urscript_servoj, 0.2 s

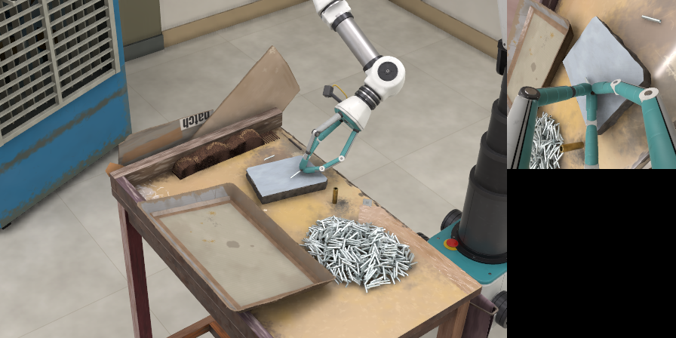R joints 70 51 -123 124 -11 -76 -64, 571 -181 43, 82 -7 -57, -57 5 -82, 0, tips 0 -6 199, 6 3 199, -6 4 199. Torso joints 378. Camera 1634 911 1225, -50 -61 -62, -77 64 1
servoj([1.2253, 0.8892, -2.1420, 2.1597, -0.1910, -1.3340, -1.1114])
rq_move(255)
set_thumb([0.000, -0.006, 0.199])
set_index([0.006, 0.003, 0.199])
set_middle([-0.006, 0.004, 0.199])
set_torso([0.378])

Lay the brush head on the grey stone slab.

servoj([1.2214, 0.8885, -2.1432, 2.1571, -0.1938, -1.3328, -1.1082])
rq_move(252)
set_thumb([0.000, 0.003, 0.196])
set_index([-0.008, -0.005, 0.193])
set_middle([0.008, -0.004, 0.193])
